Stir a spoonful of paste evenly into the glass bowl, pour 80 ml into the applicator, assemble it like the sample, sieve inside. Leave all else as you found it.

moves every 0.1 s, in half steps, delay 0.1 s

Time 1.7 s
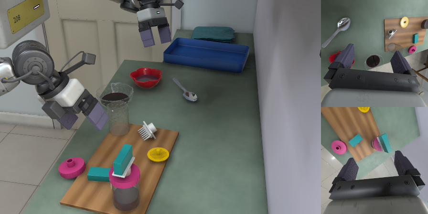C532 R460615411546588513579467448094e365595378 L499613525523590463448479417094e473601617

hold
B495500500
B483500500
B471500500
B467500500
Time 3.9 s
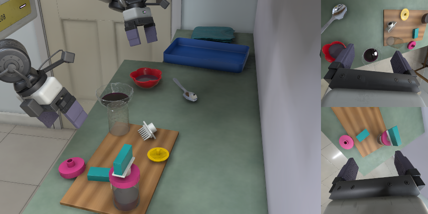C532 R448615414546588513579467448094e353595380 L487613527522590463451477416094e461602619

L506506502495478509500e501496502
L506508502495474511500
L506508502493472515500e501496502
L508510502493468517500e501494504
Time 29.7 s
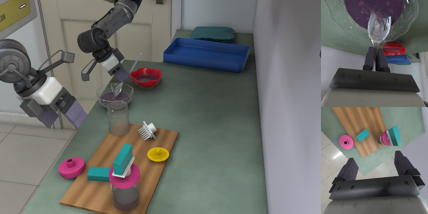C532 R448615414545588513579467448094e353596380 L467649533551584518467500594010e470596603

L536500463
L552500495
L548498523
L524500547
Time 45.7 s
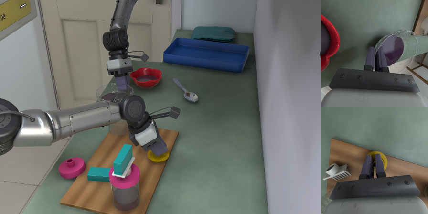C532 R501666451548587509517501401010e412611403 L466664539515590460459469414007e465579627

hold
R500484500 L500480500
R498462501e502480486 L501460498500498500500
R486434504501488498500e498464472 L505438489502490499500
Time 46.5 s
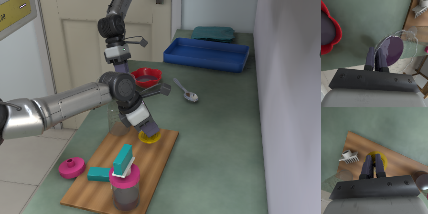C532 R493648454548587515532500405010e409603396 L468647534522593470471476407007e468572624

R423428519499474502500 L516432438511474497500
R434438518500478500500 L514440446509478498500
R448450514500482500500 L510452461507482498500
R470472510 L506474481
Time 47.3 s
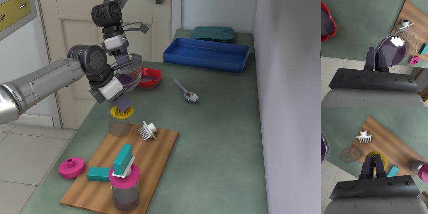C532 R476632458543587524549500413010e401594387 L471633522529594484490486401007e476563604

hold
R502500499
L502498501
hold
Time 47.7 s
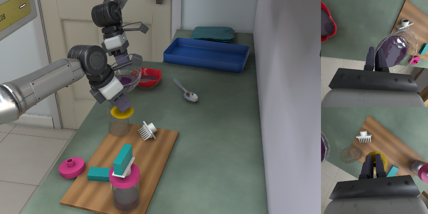C532 R476632458543587524549500413010e401594387 L471633522529594484490486402007e476563604

hold
hold
hold
hold
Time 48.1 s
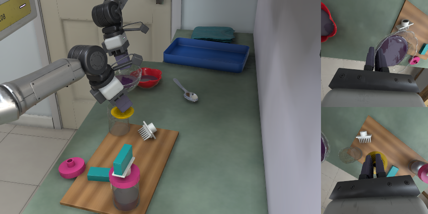C532 R477632458543587524549500413010e401594387 L471633522529594484490486402007e476563605

hold
hold
hold
hold
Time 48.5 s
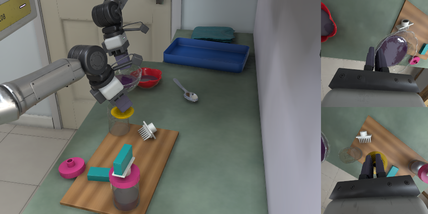C532 R477632458543587524549500413010e401594387 L471633522529594484490486402007e476563605

hold
hold
hold
hold
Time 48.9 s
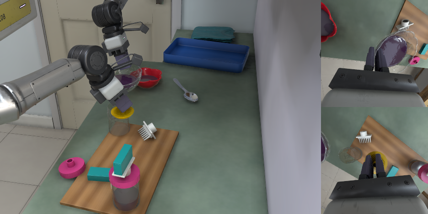C532 R477632458543587524549500413010e401594387 L471633522529594484490486402007e476563605

hold
hold
hold
hold
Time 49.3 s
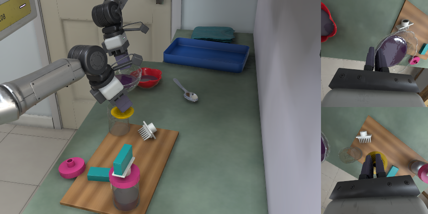C532 R476632458543587524549500413010e401594387 L471633522529594484490486402007e476563605

L500498492504500499500
L499498483513500500500
L498494470523500499500
L498490466530500497500
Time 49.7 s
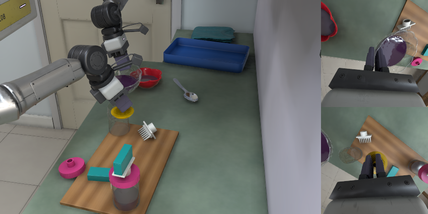C532 R476632458543587524549500413010e401594387 L471633520529595490490493401007e477562601

L498484466533500495500
L496480472534500498500e502466409
L496476480530500497500
L498478485526500497500
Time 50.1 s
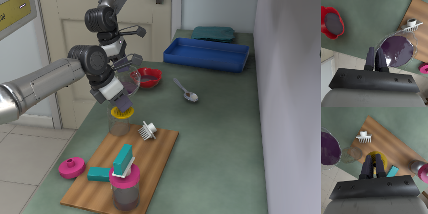C532 R476632458543587524549500413010e401594387 L471630513531594514490518402007e479557582

L498484491520500497500
L500490494513500498500
L500492494509500498500
L500492494509500498500
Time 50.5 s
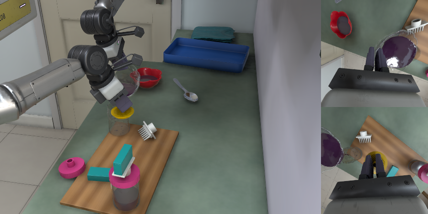C532 R476632458543587524549500413010e401594387 L470627511533590527491532406007e478553570

L500490492511500499500
L500490492511500499500
L500492494511500499500
L500492494509500498500
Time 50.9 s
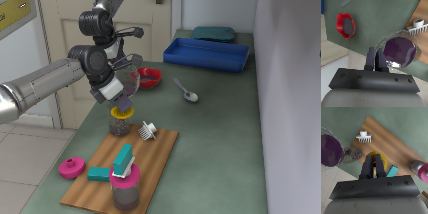C532 R477632458543587524549500413010e401594387 L470626510534588534491539408007e477552567

L500492494511500499500
L498492491511500499500
L498492491511500499500
L500494494
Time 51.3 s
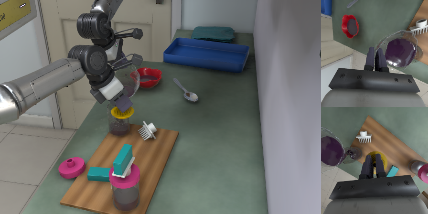C532 R477632458543587524549500413010e401594387 L470624509535585541491546412007e476551562

L501504502489500501500
L502514513470500502500
L502520515461500503500
L501520511459500504500
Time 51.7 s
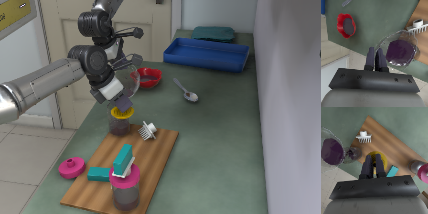C532 R477632458543587524549500413010e401594387 L470626510534589531491536407007e477552565

L500522508458500506500
L500522513457500506500
L502520521455500505500
L503516524455500503500
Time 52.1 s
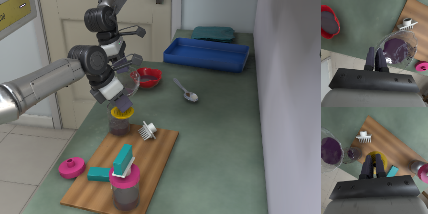C532 R477632458543587524549500413010e401594387 L470631512531595503490506401007e479558582

L501508517470500502500
L500502506487500500500
hold
hold
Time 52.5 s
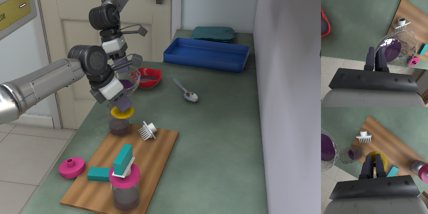C532 R476632458543587524549500413010e401594387 L471633515530595486490489401007e478563596

hold
hold
hold
hold
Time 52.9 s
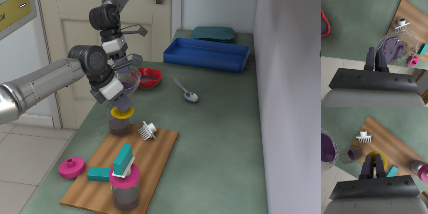C532 R476632458543587524549500413010e401594387 L471633515530595487490489401007e478563596

hold
hold
hold
hold
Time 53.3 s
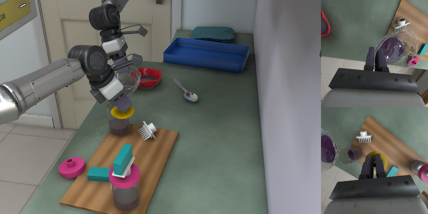C532 R477632458543587524549500413010e401594387 L471633515530595487490489401007e478563596

hold
hold
hold
hold
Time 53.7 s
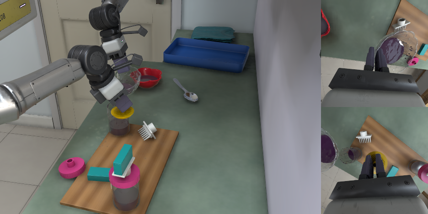C532 R477632458543587524549500413010e401594387 L471633515530595487490489401007e478563596

hold
hold
hold
hold
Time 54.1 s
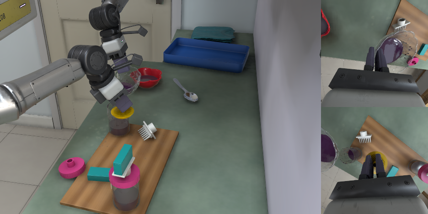C532 R477632458543587524549500413010e401594387 L471633515530595487490489401007e478563596

hold
hold
hold
hold
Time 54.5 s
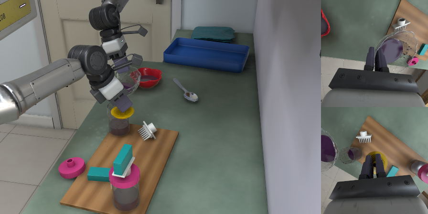C532 R477632458543587524549500413010e401594387 L471633515530595487490489401007e478563596

R494502513 L501498517
R485504529 L504500537498502501500
R478508546 L501510559493510502500e485496571
R473510555e519516514 L498524570489518501500e477508591
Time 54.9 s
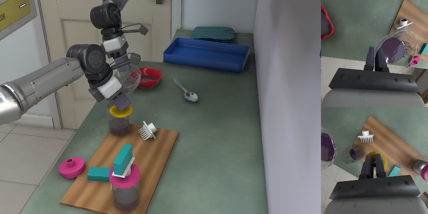C532 R475632461543587524549500413010e401595388 L471633519529595485489488401007e477562600

R471510556 L491542571485524502500
R470506558 L485560564484526504500
R470510558502498501500 L481574555484526506500
R473508557 L482580545484524506500
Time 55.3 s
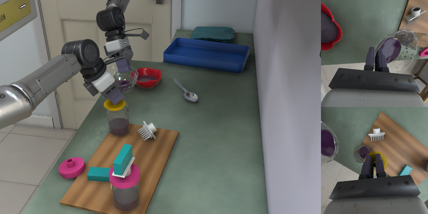C532 R469634473543587524549500413010e406599391 L469643533523593472473478406007e471567619

R476506547 L486582531486524504500
R481506534 L490578518489520503500
R490504518 L496562507491512503500
L500544500498504501523
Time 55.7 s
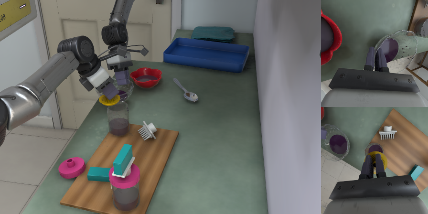C532 R464636482543587525550500413010e409604396 L466660539516591461459470414007e465576628

L501522498
R500500500 L499506498500500500500
hold
hold
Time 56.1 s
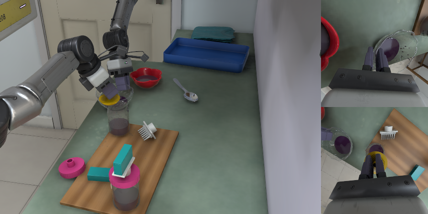C532 R464636482543587525550500413010e410604397 L466664539515591460459469414016e465580627

hold
hold
hold
R512510508
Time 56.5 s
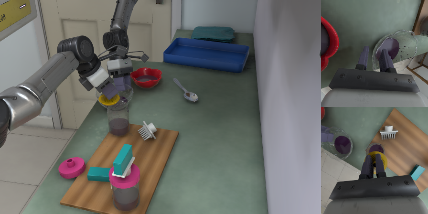C532 R464636482543587525550500413010e410604397 L466664539515590460459469414030e465580627

R523522513
R526528516498502499500
R519524514
R510522507 L500500500
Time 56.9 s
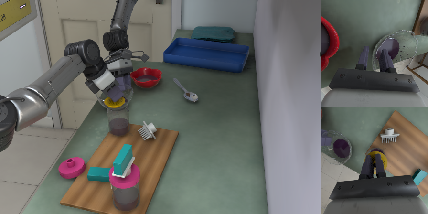C532 R468640485543587524549500413010e412607400 L466664539515590460459469414030e465580627

R505520504
R502516501
R502510501500500500520
hold
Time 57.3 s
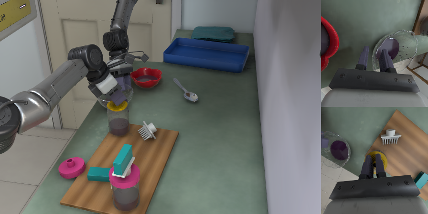C532 R469644486544587524549500413010e412609402 L466664539515590460459469414030e465580628

hold
hold
hold
hold
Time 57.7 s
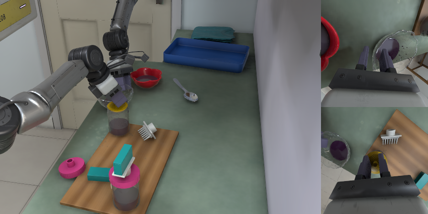C532 R469644486543587524549500413027e412609402 L466664539515590460459469414030e465580628

hold
hold
hold
hold
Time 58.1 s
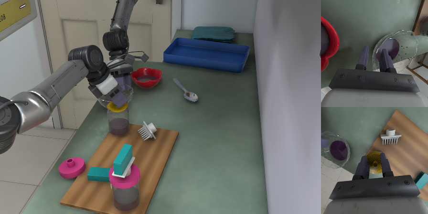C532 R469644486543587524549500413030e412609402 L466664539515590460459469414030e465580628

hold
hold
hold
hold
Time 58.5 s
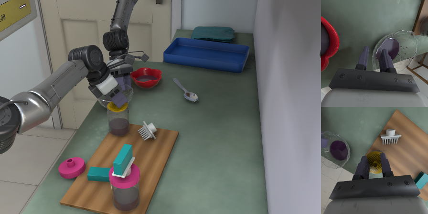C532 R469644486543587524549500413030e412609402 L466664539515590460459469414030e465580628

hold
hold
hold
hold
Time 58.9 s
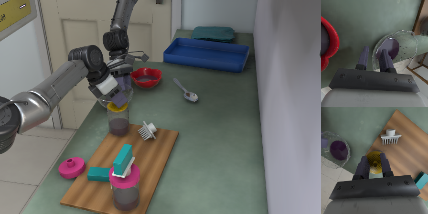C532 R469644486543587524549500413030e412609402 L466664539515590460459469414030e465580628

R500482500 L498484508
R498464499500496500500 L496468513
R495452496496480505500 L494456519
R487458488491462510540 L494454519499504498500
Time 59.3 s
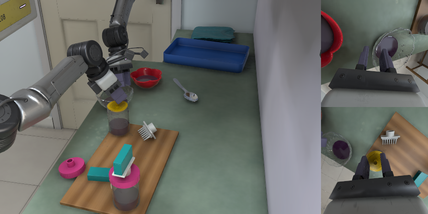C532 R469639485543587525551500414030e413608401 L466660541515590460459469414030e464578629

R470470466481440515540 L498456506491526483500
R450492443476424518540 L503462489483548468540
R436510422473420515540e464440447 L508470465475560459540
R429522410474424511540 L515478442468564459540
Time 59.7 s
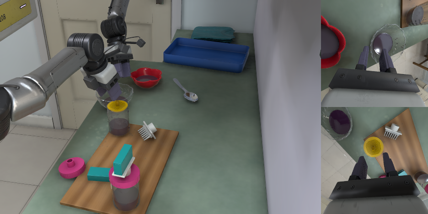C532 R462635477521594527583497444047e413597395 L466651541518584449437470429030e461572635

R431530404473428507540 L521486423463564464540
R434536407474432505534 L524490413462562468540
R436542408473432500500 L524494407458560473540
R437548410474430496500 L522498404456558479500
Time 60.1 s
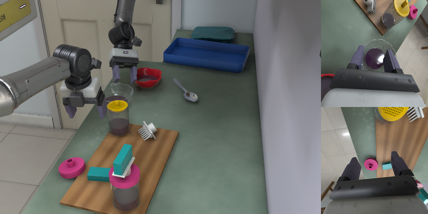C532 R448641458507599515600494492083e401588385 L470648525508564423407478472057e464574631

R443554412471424491500 L519504403455558484500
R453556421470420489500 L515506407455556489500
R470550445475428486500 L513510416456554493500
R488538469481442486500 L508512425455554497500
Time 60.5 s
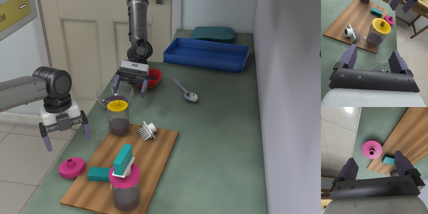C532 R437652441510600499588492546094e386585379 L474649506479537410402487518083e470582615

R497520489490466493500 L502514438456554501500e504570390
L498516449457552506500e495566384
R502500501500498500500 L495514467464544508500
L493512483472534508500
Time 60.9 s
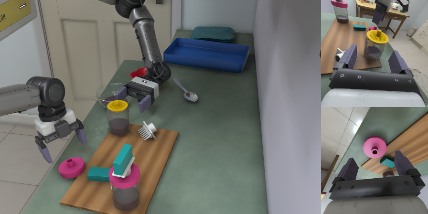C532 R436656439515599495576492564094e383585378 L474652493445509417417497555083e471596593

L493506496484520506500
hold
R500500500
hold
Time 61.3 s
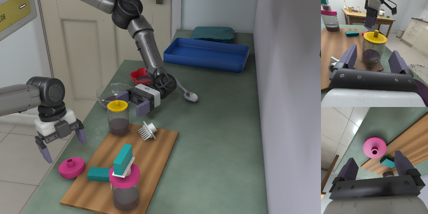C532 R436656439515599496576491564094e383585378 L473653492435499424424500565083e469603581

R500504500 L499500498
R502520499 L491504487
R504538499e511510505 L484508476
R507548498 L476510470502500499500
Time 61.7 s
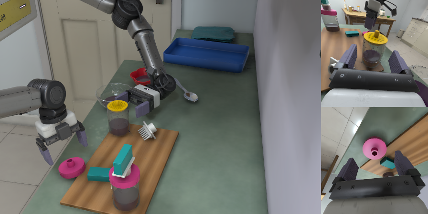C532 R436658439515599496576491564094e383586378 L472654491435500424424500565083e469603581

R507548498 L474510469
R506544500 L478508475
R504536499501500498489 L483506480500500500495
R504526499 L486504483
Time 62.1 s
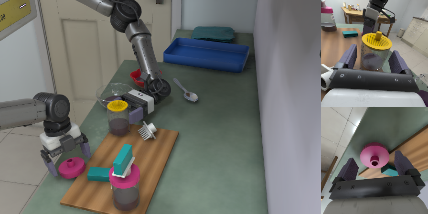C532 R438669438515599496576491564094e386590380 L467656484435501424424500565083e468605577

R502518499 L491504487
R502510499 L495502494
hold
hold
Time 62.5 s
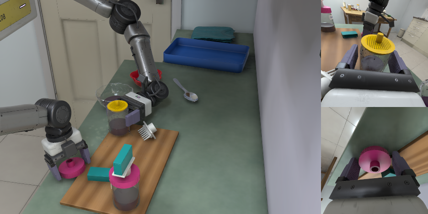C532 R438671438516599496576491564083e386591381 L466656483435501424424500565078e467606576

R500500500500500500460 L500500500500500500485
R500500500500500500460
R500500500500500500460
R500500500500500500490
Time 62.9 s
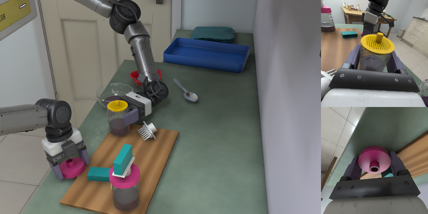C532 R438671438516599496576491564072e387591381 L466656483435501424424500565066e467606576

R500500500500500500490
R500500500500500500490 L500500500500500500496
hold
hold
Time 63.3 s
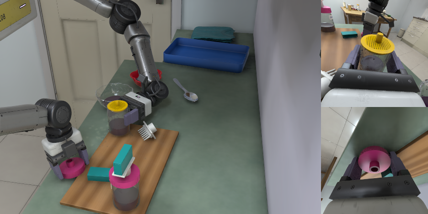C532 R438671438516599496576491564072e387591381 L466656483435501424424500565066e467606576

hold
hold
R500480500
R501458502500496500500
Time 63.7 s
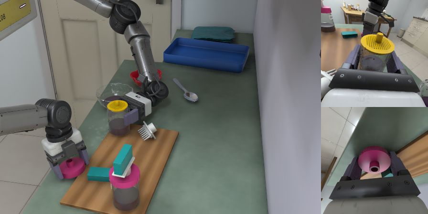C532 R438671438516599496576491564072e387591381 L466656483435501424424500565066e467606576

R507432511499472502500
R515416525500446506500
R528408546500430508500
R538414561500428508500
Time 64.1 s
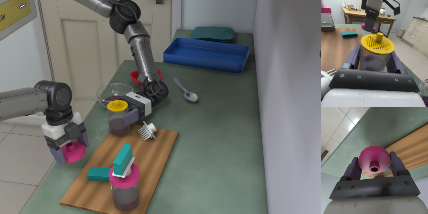C532 R440656442514599499558492581072e387586379 L466656483435501424424500565066e467606576

R546424576498430506500e586482526
R549432579498434506500e598478536
R552440584498434506500
R555448588498434506500
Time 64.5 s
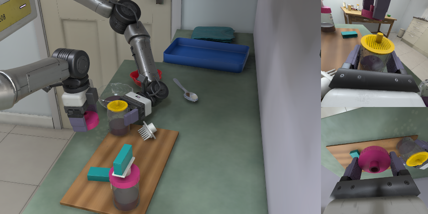C532 R450641457508600504513495599072e403581384 L466656483435501424424500565066e467606576

R558458592496432505500
R558470592494426505500
R555492588493416504500
R550516578493410504500
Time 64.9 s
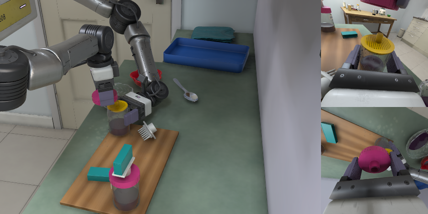C532 R461633476502600503463498593072e425578398 L466656483435501424424500565066e467606576

R531534551495426503500
R514540523496448499500
R503530503498474499500
hold
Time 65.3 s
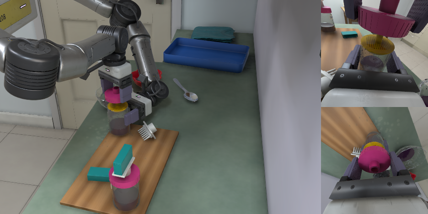C532 R467640485500600500425500566072e436580410 L466656483435501424424500565066e467606576

hold
hold
hold
hold
